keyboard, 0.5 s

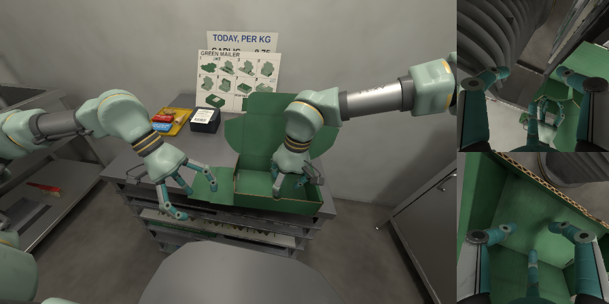R 165 414 322, 0 100 0, -99 0 15, 60, tips 0 -38 146, 33 19 147, -33 19 147. L -82 358 238, 52 82 -24, -48 51 71, 87, tips 0 52 147, 44 -26 147, -44 -26 147. Base. Head 11 41. Camera 1303, 0 66 75, 100 0 0

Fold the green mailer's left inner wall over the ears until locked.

R> f23 s1 L> a10 f39 s12 k21 q27 l29
